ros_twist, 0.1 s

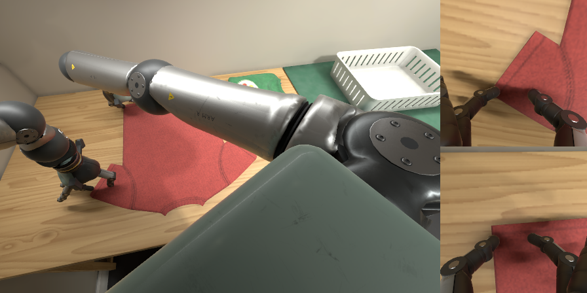R 783 -101 27, 33 -18 -93, -41 -91 4, 40, tips 0 -30 145, 23 102 129, 0 28 146, -23 102 129. L 510 120 29, 2 5 -100, -40 -91 -5, 40, tips 0 30 145, 23 -100 132, 0 -28 147, -23 -100 132. Base. Head -38 57. Camera 111 -42 594, 42 -33 -84, -62 -79 0

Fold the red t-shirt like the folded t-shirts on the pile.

right_twist: {linear: {x: 0.005, y: 0.002, z: -0.013}, angular: {x: 0.00, y: 0.00, z: 0.00}}
right_gripper: {position: 0.039}
right_thumb: {thumb_x: 0.000, thumb_y: 0.000, thumb_z: 0.000}
right_index: {index_x: 0.000, index_y: 0.000, index_z: 0.000}
right_middle: {middle_x: 0.000, middle_y: 0.000, middle_z: 0.000}
right_ring: {ring_x: 0.000, ring_y: 0.000, ring_z: 0.000}
left_twist: {linear: {x: 0.002, y: -0.001, z: -0.012}, angular: {x: 0.00, y: 0.00, z: 0.00}}
left_gripper: {position: 0.041}
left_thumb: {thumb_x: 0.000, thumb_y: 0.000, thumb_z: 0.000}
left_index: {index_x: 0.000, index_y: 0.000, index_z: 0.000}
left_middle: {middle_x: 0.000, middle_y: 0.000, middle_z: 0.000}
left_ring: {ring_x: 0.000, ring_y: 0.000, ring_z: 0.000}
cmd_vel: {linear: {x: 0.000, y: 0.000}, angular: {z: 0.00}}
head: {pan: 0.00, tilt: 0.00}
